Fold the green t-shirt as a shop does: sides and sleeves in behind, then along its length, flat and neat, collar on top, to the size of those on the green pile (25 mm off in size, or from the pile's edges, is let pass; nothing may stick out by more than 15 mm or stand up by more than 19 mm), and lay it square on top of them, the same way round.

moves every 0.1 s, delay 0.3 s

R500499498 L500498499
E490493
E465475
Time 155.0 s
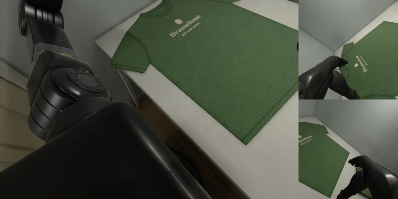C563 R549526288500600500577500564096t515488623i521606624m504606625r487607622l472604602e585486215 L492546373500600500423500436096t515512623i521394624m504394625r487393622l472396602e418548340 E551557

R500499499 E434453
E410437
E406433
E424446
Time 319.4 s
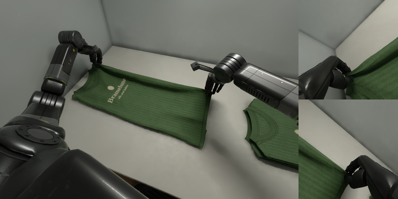C552 R564621357496599490534511594001t516542623i521558626m504558625r487552622l473554609e595560269 L423621412489599499466495406002t516462624i521445626m504446625r488451622l473450609e413590316 E531549

R502507504 L502507503499500500500
R502505502501500499500 L501504502
R502504500 L501503501
hold
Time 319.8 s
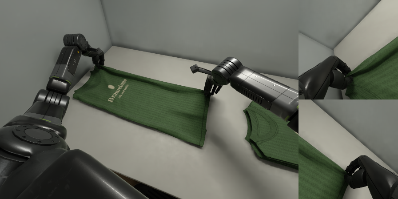C552 R565625360496599491534510594001t516542623i521558626m504558625r487552622l473554609e593562270 L424625415489599499466495406002t516462624i521445626m504446625r488451622l473450609e415590317 E531549

R500499499
hold
hold
hold
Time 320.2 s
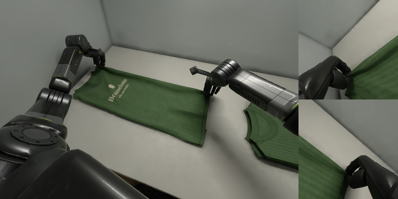C552 R566627361497600491534509594001t516542623i521558626m504558625r487552622l473554609e592563270 L425627416489599498466494406002t516462624i521445626m504446625r488451622l473450609e417589319 E531549

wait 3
R501502500501500500500 L500502499
R501505500t502519491 L500504500i499508497
R501505500501501500500t501511495i500491496m500497498r500503500l499504501 L501504500t500494498i500503498m500500499r500496500l499495500
Rt500496500i500501499m500505499r500511500l500509501 Lt499505500i500494499m500492500r499487500l499486501
Rt499485502i500509500m500510500r501510500l500511500 Lt499511501i500488500m500487500r500483500l499483501
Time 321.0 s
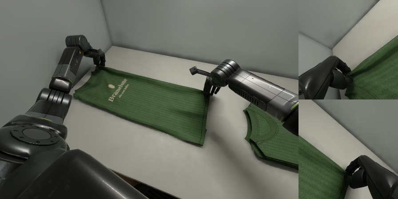C552 R566628361497600492534508594001t516542623i521558626m504558625r487552622l473554609e592564270 L425628416489599498466494406002t516462624i521445626m504446625r488451622l473450609e417590319 E531549

Rt499483502i500510500m500510500r500513500 Lt499513501i500488500m500488500r500488500l500485500
Rt499485502i500509501l500507500 Lt499510500r501491500l501492499
Rt499494500i500503500m500502500l500506500 Lt500504500i500497500l501495499
Rt500499500l500505500
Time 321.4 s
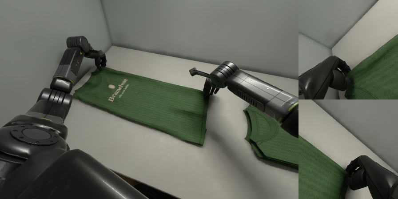C552 R566629362497600493534508594019t515531624i521565625m504566625r488563622l473564609e592564270 L425629416489599498466494406021t515470625i521435626m504434625r487436622l472434610e417590319 E531549

hold
R500499499501500500500 L500499498501500500500m500501500
R499499499 L501499498
L501499498501500500500
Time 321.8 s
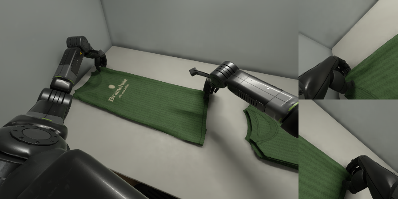C552 R566629362497600493534508594028t515526624i521568625m504568625r487568622l472570609e592564270 L425629416489599498466494406028t515475625i521432626m504431625r488432622l473429609e417590319 E531549

hold
hold
L501497499
R500495498501500500500e501495501 L501494499
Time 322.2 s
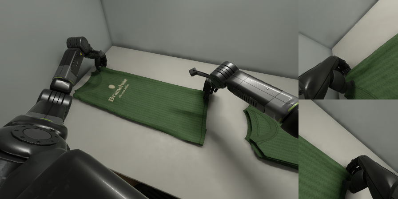C552 R566629362497600493534507594027t515526624i521568625m504568625r487569622l472570609e592564270 L425629416489599499466495406027t515475625i521432626m504432625r488432622l473429609e417590318 E531549

R500491498502500499500 L501490498501500500500
R500485499 L500485498502500499500
R500482498501499500500t500498500i500502500m500502500r500502500l500502500 L501481498t500502500i500498500m500498500r500498500l500498500
R499477498501498500500 L502478497501502500500
R498475497502496500500t500497500i500503500m500503500r500503500l500503500 L505475497502504500500m500498500r500498500
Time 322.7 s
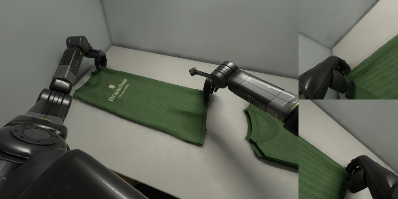C552 R565627361498600495534506594027t515526624i521568625m504568625r487569622l472570609e593562270 L425627416489599499466496406027t515475625i521432626m504432625r488432622l473429609e416590318 E531549

R494474495502494499500t500494500i500506500m500506500r500506500l500506500 L508474495502506499500t500506500i500495500m500494500r500494500l500494500
R491475493502492499500t500497500i500503500m500502500r500503500l500503500 L511474493502508499500t500502500i500499500m500498500r500498500l500498500
R488478492503490499500t500493500i500507500m500507500r500507500l500507500e508488496 L514477491501510499500t500506500i500494500m500493500r500493500l500494500
R487483492503489500500t500493500i500507500m500507500r500507499l500507500e507490496 L515482491501511500500t500507500i500492500m500492500r500492500l500493500
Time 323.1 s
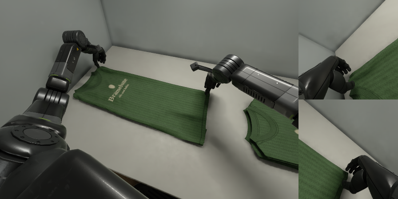C552 R565618361498600497531504595032t515524624i521570625m504571625r487571622l472573609e596558269 L426618416490599502463498407031t515476625i521430626m504430625r488430622l472427609e414588318 E531549

R491490494t500493500 L510489494t500507500
R497496497 L504495497500503500500
hold
hold
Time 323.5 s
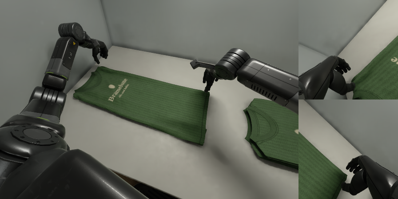C552 R561611359500600500519500598045t515517624i521577625m504577625r487578622l472580609e598554267 L431611413491599505452500412043t515482625i521424626m504424626r488423622l472421610e413587318 E531549

hold
R496498496500497500500t500497500i500503500m500503500r500502500l500503500 L503497498500502500500t500503500i500498500m500498500r500498500l500497500
R491497494500495500500i500502500m500502500l500502500 L507497496500504500500l500498500
R485497493500493500500t500495500i500505500m500505500r500505500l501502500 L511497495500507499500t500505500i500495500m500495500r500495500l500495500
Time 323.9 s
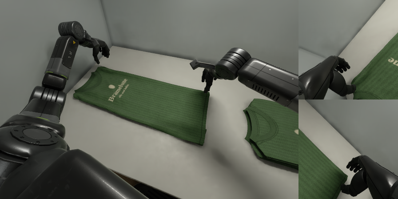C552 R560610359500600500517500599052t515513624i521580625m504580625r487581621l472583609e599554267 L432610413491599505450500414052t515486625i521420626m504419625r488419622l472417609e413587318 E531549

R480497491500490500500t500498500i500502500m500502500r500502500l500501500 L515497493500510499500t500502500i500498500m500498500r500498500l500499500
R473497489500487500500t500495500i500505500m500505500r500505500l500504500 L519496492500512500500t500505500i500495500m500495500r500495500l501497500
R469497487500485500500l500504500 L523496490500514500500l500498499
R467497486500484500500 L525497490500516500500
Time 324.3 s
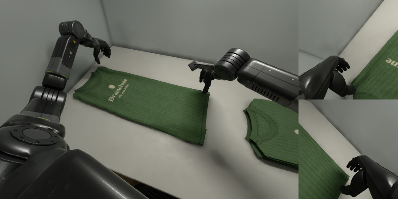C552 R555610357500600500510500600059t515510624i521584625m504584625r487584621l473585609e599554267 L435610412492600506444500417059t515490625i521416626m504416625r488416622l472413610e414587319 E531549

R466498485500484500500 L525498490500516500500
R466499486500484500500e493498505 L525497490500516499500
R466499486500484500500 L526498489500516499500l501501501
R467498487500484500500 L526498489500516499500
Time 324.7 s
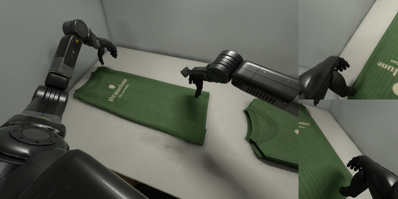C552 R543609352500600500489500599067t515506624i521587625m504588625r487588621l472590609e598555268 L444609409493599507428500430066t515494625i521413626m504412625r488412622l472411609e416587320 E531549

R465499487500484501500 L527498489500516499500l501500500
R464500487501483501500 L529499488500517499500l500499500e514504506
R462501487501482501500 L530500488500517499500
R462501487501482501500 L531501487500518499500
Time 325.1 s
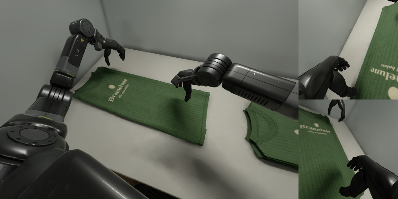C552 R529609347501600500466500594067t515506624i521588625m504588625r487588621l473590609e595555270 L455609405496600508414501448067t515494625i521412626m504412625r488412622l473411609e419588321 E531549

R461502487500482501500 L531502487500518498500
R462504487500483501500e480503510 L531503487500518498500
R462505487501482501500 L532504487500518498500
R464505488501482501500 L531504488500518498500
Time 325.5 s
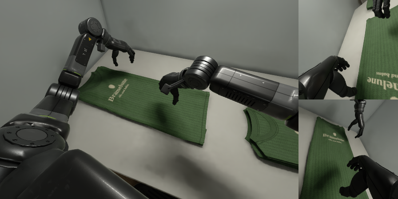C552 R513609342499600501444499583067t515506624i521588625m504588625r487588621l473590609e589557273 L467609401499600509404502471067t515494625i521412626m504412625r488412622l473410609e425589323 E531549

R467505490500483501500 L528505488500517499500
R471505492501483501500 L526505489500517499500
R474506493501484501500 L522505490500516499500
R477507494501487500500 L521506491501513499500
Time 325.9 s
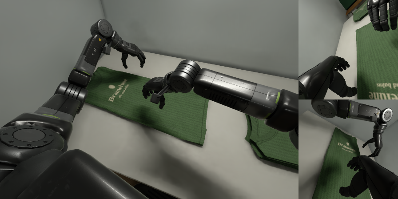C552 R498612338498600501425498566067t515506624i521588625m504588625r487588621l473590609e581559277 L480612396504600509400504496067t515494625i521412626m504412625r488412622l473410609e432589326 E531549

R479507495500491500500 L519507492501509500500
R481508495500493500500 L518508493501507500500
R483509496500493500500 L516509493500507501500
R484511496501493500500 L516511493500507501500
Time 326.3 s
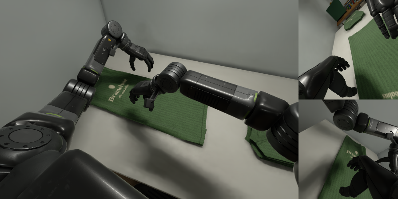C552 R488615335498600501413497550067t515506624i521588625m504588625r487588621l473590609e573563279 L489615393507599508401505516067t515494625i521412626m504412625r488412622l473410609e437589328 E531549

R485512496501493500500 L514512493501507501500
R489511498500494500500 L512510495501506500500
R492509499500494500500 L509508495500505500500
R495506499 L506506497500504500500
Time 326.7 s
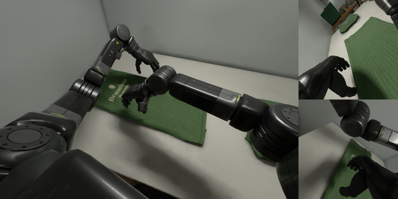C552 R481619334497600501409497542067t515506624i521588625m504588625r487588621l473590609e568566279 L495619391506599508403504525067t515494625i521412626m504412625r488412622l473410609e441590328 E531549

R497504498501497500500 L504504497500503500500
R499502499
hold
hold
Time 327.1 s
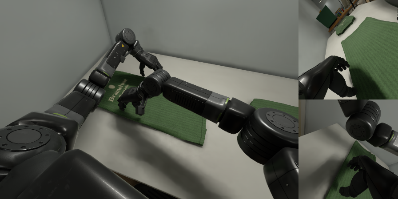C552 R477623334497600501406497535067t515506624i521588625m504588625r487588621l473590609e563569279 L499623389507599508406504533067t515494625i521412626m504412625r488412622l473410609e444590328 E531549

hold
R501501498 L500502499
R501504499 L500505498501500501500e503504498
R501508499 L499509497
R500510499499501501500 L499510496
